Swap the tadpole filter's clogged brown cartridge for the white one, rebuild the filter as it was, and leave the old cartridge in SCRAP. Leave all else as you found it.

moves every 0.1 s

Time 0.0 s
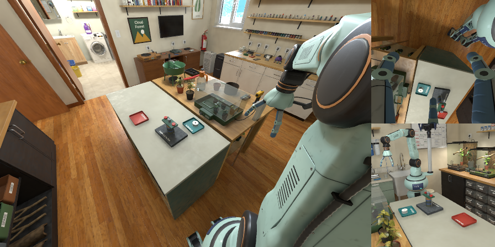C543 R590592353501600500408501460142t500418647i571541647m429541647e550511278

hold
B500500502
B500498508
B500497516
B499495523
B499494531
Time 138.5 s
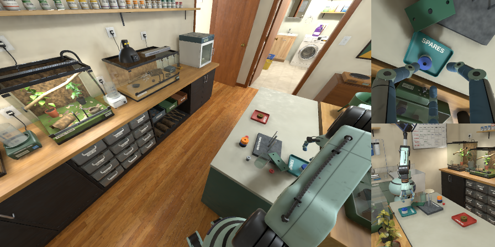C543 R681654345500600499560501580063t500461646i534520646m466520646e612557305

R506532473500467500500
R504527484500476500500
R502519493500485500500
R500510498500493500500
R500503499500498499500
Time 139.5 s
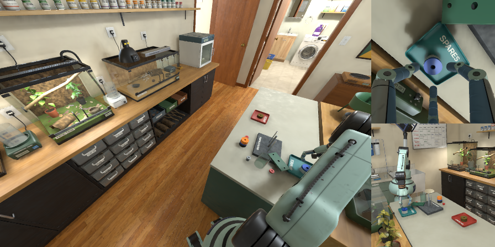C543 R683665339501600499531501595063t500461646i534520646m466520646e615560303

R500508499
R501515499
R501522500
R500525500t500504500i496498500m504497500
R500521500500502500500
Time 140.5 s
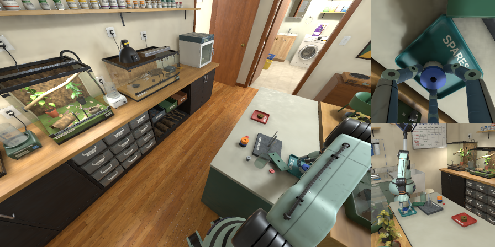C543 R683678338500600499531501595047t500468646i527516646m473516646e618567304

Ri496497500m504498500
Rt500501500i498499500m502499500
R500499500t500505498i493496497m507496497
R500494500t500509497i488493495m512493495
R500487500t500510496i486492494m513492494
R500479500t500510497i487493495m512493495
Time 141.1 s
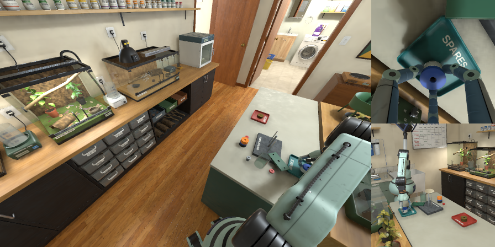C543 R683675338500600499531501595044t500469646i525514646m474515646e618565304

R499473500
R496465504500504500500
R492460509500511500500
R485461517500521500500
R479465524499531500500
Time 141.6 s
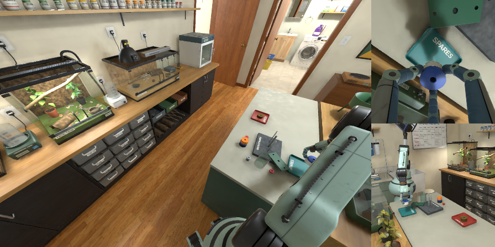C543 R679656343501600500548500588043t500470646i525515646m475515646e611555304

R474472529499540500500
R472477532500546500500
R470482534500549501500
R469486535500549501500
R468489536500549500500
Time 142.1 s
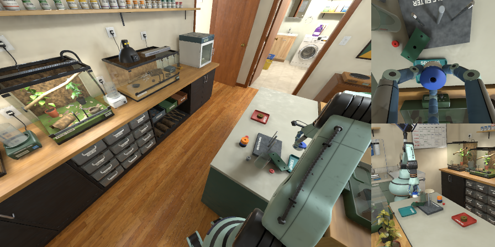C543 R664644360500600499597501523043t500470646i525515646m475515646e601549310

R467491537500548500500
R468493536500543500500
R470495534500536500500
R476497527500526500500
R484499518500516501500
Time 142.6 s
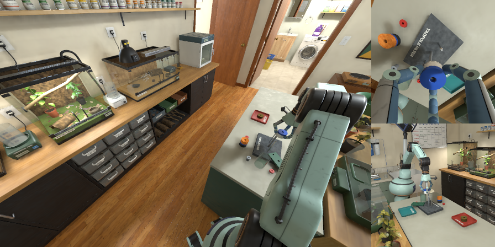C543 R648641379500600499588500452043t500470646i525515646m475515646e593550317

R492500509501508501500
hold
hold
hold
R502504497
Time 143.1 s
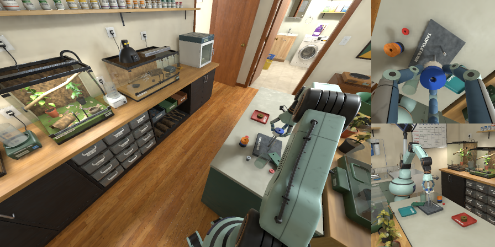C543 R646641381499600500584501446043t500470646i525515646m475515646e592551318

R503507495
R503508496
R501510499
R500514500
R500519500
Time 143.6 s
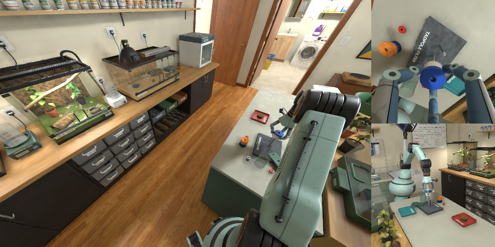C543 R647646380499600500584501446043t500470646i525515646m475515646e593552319

R500525500
R500529500
R500532500
R500532500
R500530500
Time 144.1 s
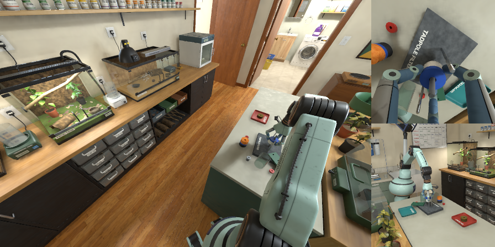C543 R647662380499600500584501446043t500470646i525515646m475515646e596559322

R500528500m511492496
R500522500
R500515500
R500508500
hold
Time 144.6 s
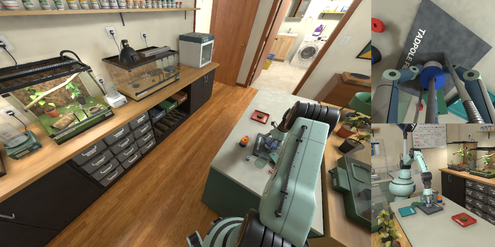C543 R647672380499600500584501446043t500470646i525515646m474514646e598565324

hold
Rt500505499i494497498m506496498
Rt500499500i499500500m501500500
Rt500498500i502501500m498501500
Rt500496500i504502500m497502500
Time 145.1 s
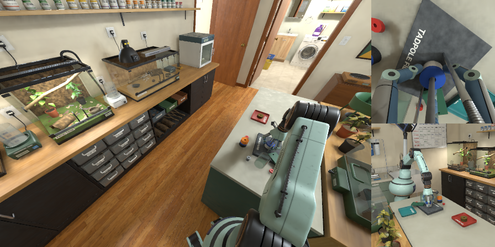C543 R647672380499600500584501446047t500467646i527516646m472515646e598565324

Rt500493500i508505500m493504500
hold
Ri505503500
Rm498502500
R500497500
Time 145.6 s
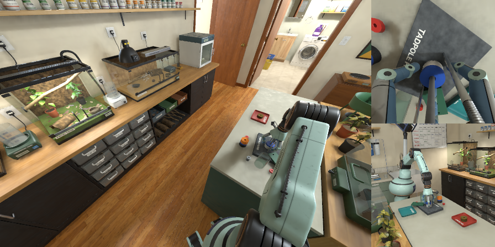C543 R647672380499600500584501446062t500461646i534520646m466519646e598565324

R500490500
R500479500
R500469500
R499463499
R500461500
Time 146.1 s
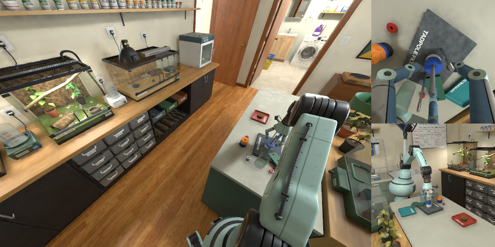C543 R646657380499600500584501446063t500461646i534520646m466520646e595558321

R500461500
R500463500
R497468501
R490478502
R479490505
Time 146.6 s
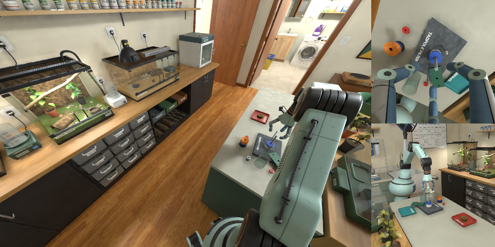C543 R643641381499600500584501446063t500461646i534520646m466520646e591550318

R466500508
R458509509
R455515510
R456520510
R457524509
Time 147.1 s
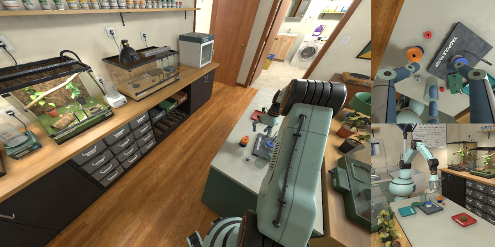C543 R621648386499600500584501446063t500461646i534520646m466520646e580545321

R461527509500500500500
R466530508
R474529506
R485523503
R494514501500500500500
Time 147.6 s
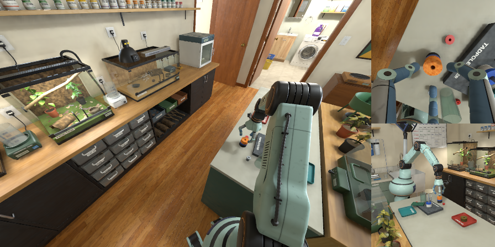C543 R607662389499600500584501446063t500461646i534520646m466520646e574548326

R498506500
hold
hold
hold
R501507501
R501514502
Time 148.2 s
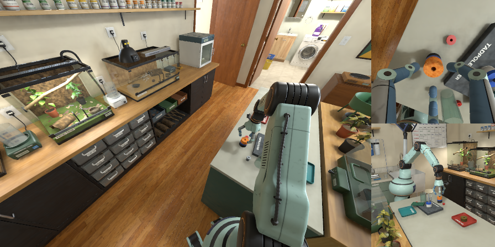C543 R606664390499600500584500446063t500461646i534520646m466520646e574550327

R500521501
R500526500
R500526500
R500524500t500504500i496497500m504498500
R500518500500502500500
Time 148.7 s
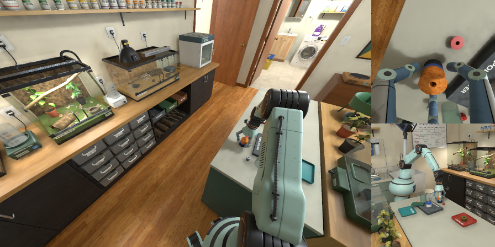C543 R606677390499600500584500446062t500461646i533520646m466520646e576557331

R500512500500503500500t500504500m504498500
R500507500500501500500t500504500i496498500m504498500
R500502500500498500500t500504500i496498500m504498500
Rt500504500i496498500m503498500
Rt500504500i496498500m503498500
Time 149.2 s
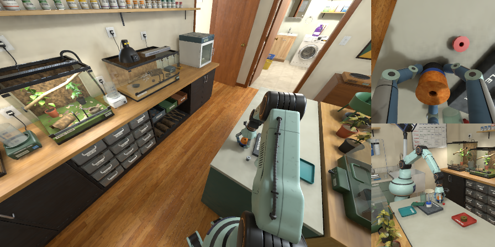C543 R606680390499600499584500446049t500468646i528516646m472517646e577560332

R500500500t500500501i499500500m500499500
Rt500504499i494497498m506496498
R500499500t500508497i489494496m511493496
R500494500t500511496i486492495m514492495
R501487500i487492495
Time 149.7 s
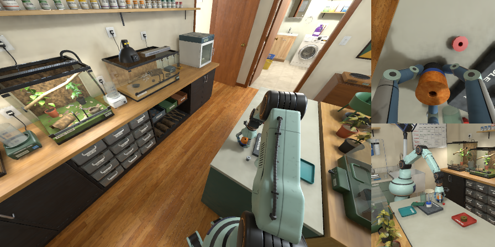C543 R606678390499600499584500446045t500470646i526515646m473516646e577559332

R504478499
R508470498
R516462496
R525458494
R532458493
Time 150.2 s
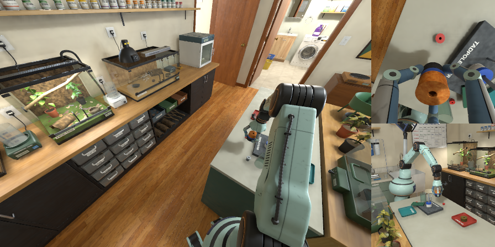C543 R615660388499600500584501446045t500470646i526515646m474516646e578550326

R536461492
R539464491500500500500
R541467491
R540473491500501500500
R538479491
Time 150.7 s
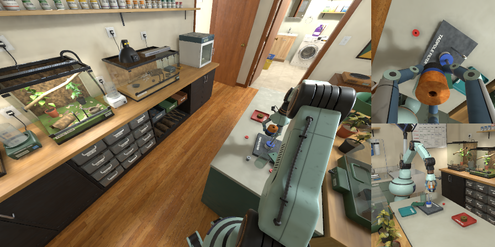C543 R637642383499600500584501445045t500470646i526515646m474516646e586547319

R532488493
R526495495
R516503497
R508508498
R503506499
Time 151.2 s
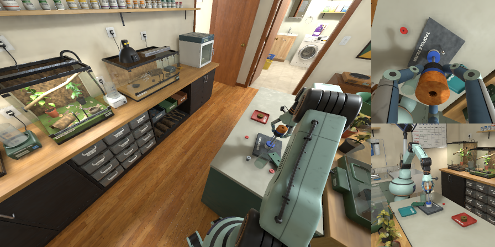C543 R647642380499600500584501445045t500470646i526515646m474516646e593551318

hold
hold
hold
R499505501
R499509501
R500511500
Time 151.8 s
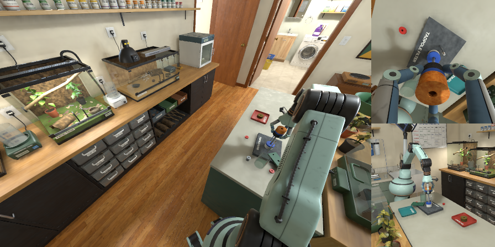C543 R646644380499600500584501445045t500470646i526515646m474516646e593552319

R500512500
R500516500
R500521500
R500524500
R500525500
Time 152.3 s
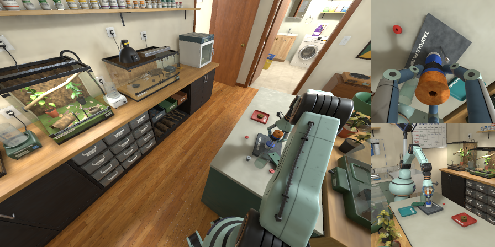C543 R646654380499600500584501445045t500470646i526515646m474516646e594556321

R500525500
R500524500
R500519501
R500515500
R500508500
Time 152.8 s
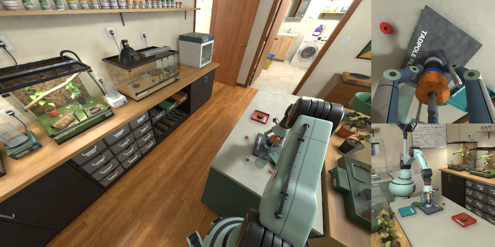C543 R646665380499600500584501445045t500470646i526515646m474516646e596561323

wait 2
Rt500507498i490495497m509494497
Rt500502499i497498499m503498499
Rt500499500i501500500m499501500
Rt500497500i503502500m497502500
Rt500495500i504502500m496502500
Rt500492500i507504500m493504500
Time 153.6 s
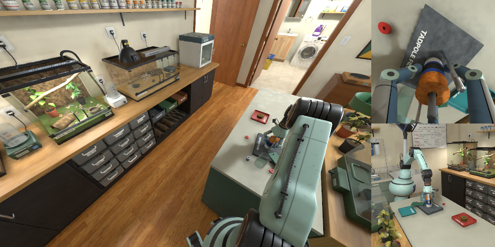C543 R646666380499600500584501445053t500465646i529517646m470518646e596562323

Rt500494500m495503500
hold
R500499500m499500500
R500491500
R500481500
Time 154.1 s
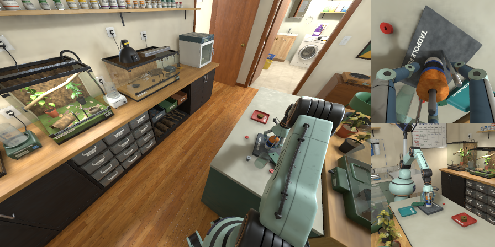C543 R646664380499600500584501445063t500460646i534520646m466520646e596561323

R500469500
R500461500
R500460500
R499463499t500496500i504502500m496502500
R494473493500498500500
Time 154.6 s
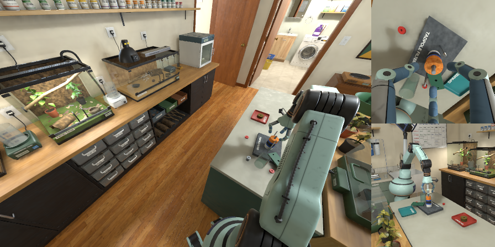C543 R646644380499600500584501445066t500459646i536520646m465520646e593552319

R487482486500494500500
R477492474500489500500
R468499464500484500500
R464505460499482500500
R463511460499481501500
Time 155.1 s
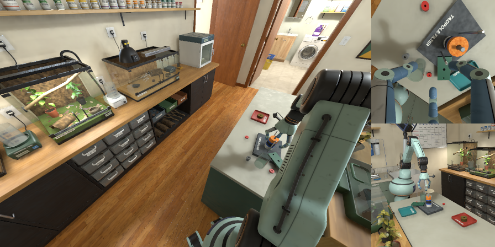C543 R631642363500600500595500469071t500457646i538521646m462522646e582535310

R466518462499481501500
R470522467500482500500
R479523477500486500500
R489519488499492501500
R496512495499496501500
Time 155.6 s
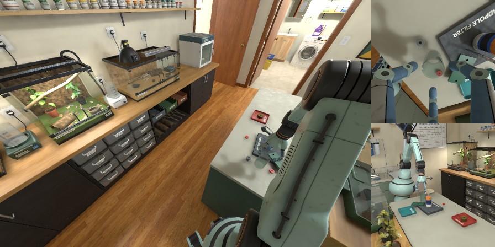C543 R619653350499600499600501494071t500457646i538521646m462522646e576529305

hold
hold
hold
R501506500
R501512500
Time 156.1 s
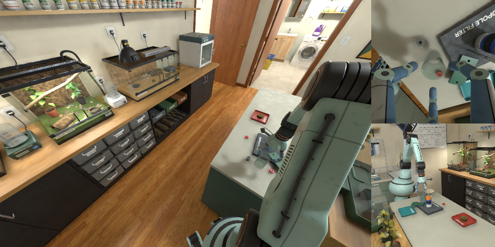C543 R619655350499600499600501494071t500457646i538521646m462522646e577530306

R501517500
R500519500t500504500i496498500m504498500
R500516500500502500500
R500511500500503500500t500504500i496498500
R500506500500501500500t500504500i496498500m504498500
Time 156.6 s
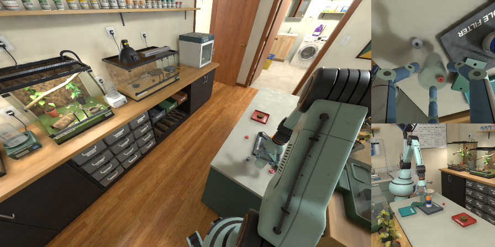C543 R619663350499600499600501492063t500461646i535520646m466520646e580534310

R500502500500498500500t500504500i496498500m504498500
Rt500504500i496498500m504498500
Rt500504500i496498500m504498500
Rt500499500i499500500m499500500
Rt500503499i495497499m505497499
R500499500t500508498i490494497m510494497
R500493500t500512497i486492495m515492495
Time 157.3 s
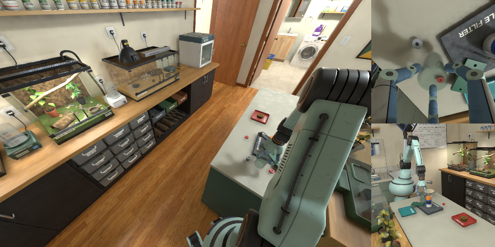C543 R619663350499600499600501494054t500465646i530517646m469517646e580534310

R500486500
R500479499
R500473500500499500500m513493496
R501465502500498500500
R503458504500496500500
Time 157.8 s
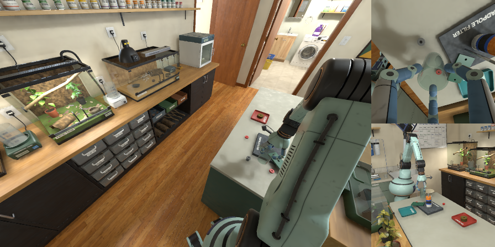C543 R619648351499600499600501496054t500465646i530517646m470517646e576528304

R508455509500492500500
R514455516500488500500
R520462523500485500500
R526468529500484500500
R530478533500484500500
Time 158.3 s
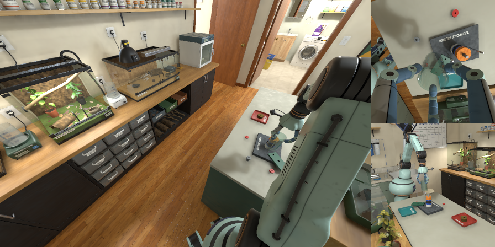C543 R630627362500600499598501521054t500465646i530517646m470517646e576527302

R533486536500484500500
R533494537500485500500
R531499535500486500500
R523502527501490500500
R515502518501494499500
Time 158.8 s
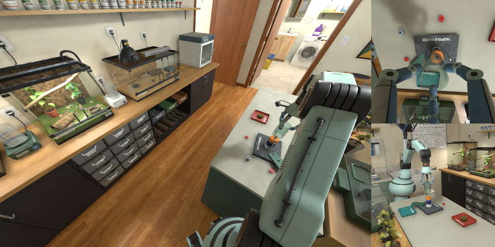C543 R645625379499600498590502544054t500465646i530517646m470517646e589544314

R507501509
R502500503
R500500500501500500500
hold
hold
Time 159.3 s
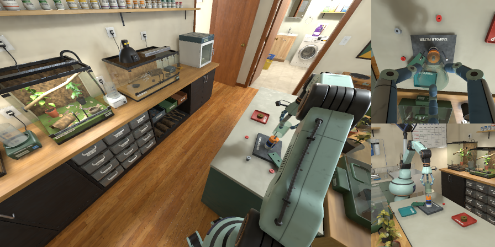C543 R646625380500600499589501545054t500465646i530517646m470517646e591546316

R501504500
R501508500
R500510499
R500511500
R500516500
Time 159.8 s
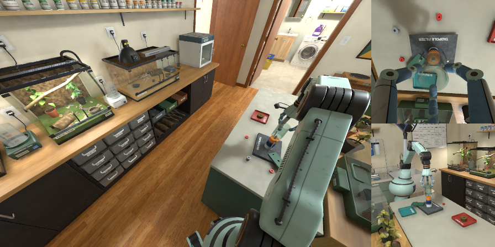C543 R647630380500600499589501545054t500465646i530517646m470517646e591547316

R500522500
R500527500
R500530500
R500531500
R500530500
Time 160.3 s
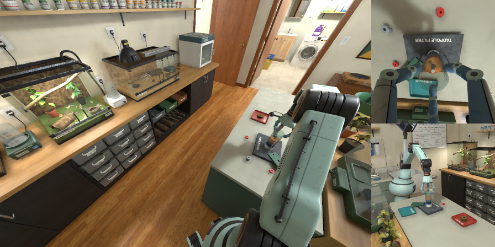C543 R646646380500600499589501545054t500465646i530517646m470517646e593552319

R500530500
R500528500
R500521500
R500514500
R500507500
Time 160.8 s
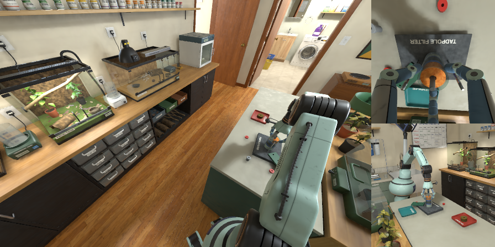C543 R646658380500600499589501545053t500465646i530517646m470517646e595557321

R500502500
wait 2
Rt500505499i493496499m506496499
Rt500501500i499500500m501500500
Rt500498500i502501500m498501500
Rt500496500i503502500m497502500
Rt500492500i506504500m493504500
Rt500492500i506504500
Rt500495500i505503500
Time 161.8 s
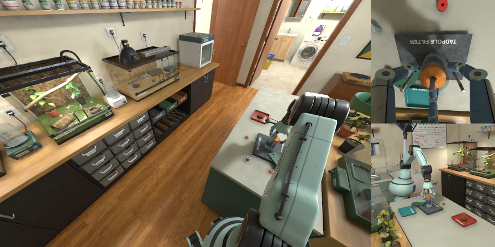C543 R646658380500600499589501545070t500457646i537521646m463522646e595557321

Ri502501500
R500496500
R500489500
R500479500
R500469500
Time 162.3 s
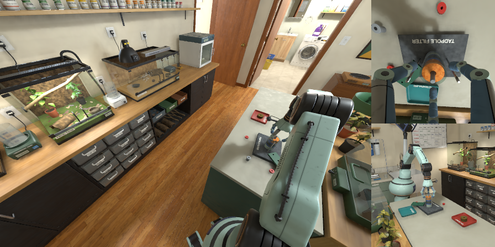C543 R646651380500600499589500545072t500456646i538522646m462522646e594555320

R500468498500499500500t500495500i505502500m496502500
R501474495500497500500
R502481486500489500500i504502500
R502488473499478500500
R502495463500469500500
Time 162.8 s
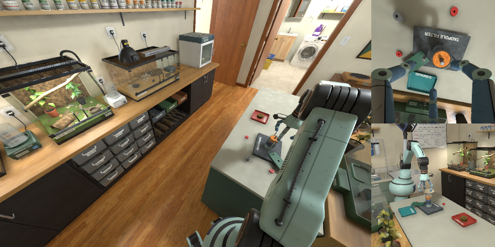C543 R647640371500600499576500565081t500451646i542524646m459524646e591546315

R502502459500462500500
R503509458500457500500
R503515460499455500500
R503521464499457500500
R502528469500460500500
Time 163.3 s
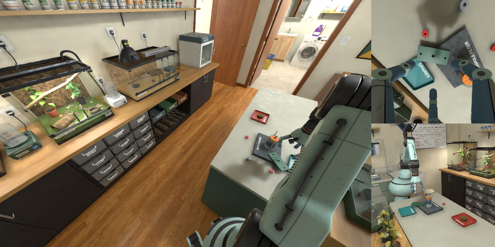C543 R648648350501600500507500600081t500451646i542524646m458524646e591537306

R501534477500469500500
R501538487499480500500
R501536494499489500500
R500527498
R499516500
